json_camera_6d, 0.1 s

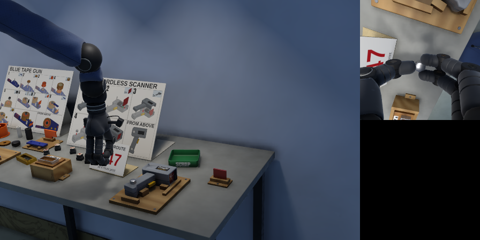R -253 139 1429, 7 94 34, -27 35 -90, 5, tips 0 -19 158, 15 10 160, -15 8 160. Camera 1520, -5 -94 -34
{"arm": {"position": [-0.253, 0.139, 1.429], "rotation": [0.959, 0.034, -0.280, -0.274, 0.348, -0.897], "gripper": 0.005, "thumb": [0.000, -0.019, 0.158], "index": [0.015, 0.010, 0.160], "middle": [-0.015, 0.008, 0.160]}}

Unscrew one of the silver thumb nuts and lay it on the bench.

{"arm": {"position": [-0.261, 0.175, 1.441], "rotation": [0.890, 0.099, -0.446, -0.452, 0.331, -0.828], "gripper": 0.000, "thumb": [0.000, -0.014, 0.156], "index": [0.015, 0.006, 0.158], "middle": [-0.015, 0.004, 0.158]}}
